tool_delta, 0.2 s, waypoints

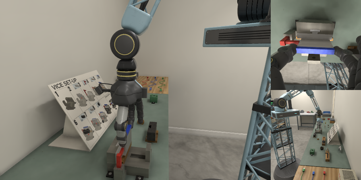R -28 270 477, -1 100 0, 20 0 98, 79, tips 0 -53 176, 30 98 176, 0 49 178, -30 94 176. Base. Camera 401, 0 26 96, 100 0 0

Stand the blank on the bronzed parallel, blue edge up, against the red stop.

R501497505500500500486t500527496i500500500m500460490r500500500 B500500500
